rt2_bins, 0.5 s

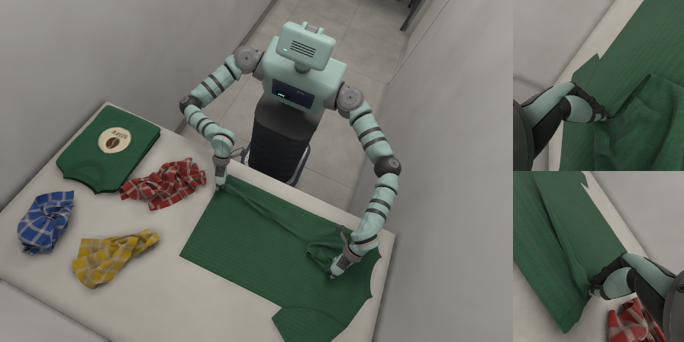R 609 -96 850, 0 0 -100, 97 26 0, 0, tips 11 31 105, 18 41 105, 3 44 106. L 724 403 852, 0 0 -100, -98 18 0, 0, tips 11 -37 105, 18 -37 104, 3 -43 108. Base. Camera 1007 123 1898, -44 -10 -89, -41 91 10

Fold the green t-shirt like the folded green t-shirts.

0 120 128 139 128 128 128 255 128 128 128 128 128 128 128 128 128 120 128 144 128 128 128 255 128 128 128 128 128 128 128 128 128 128 128 128
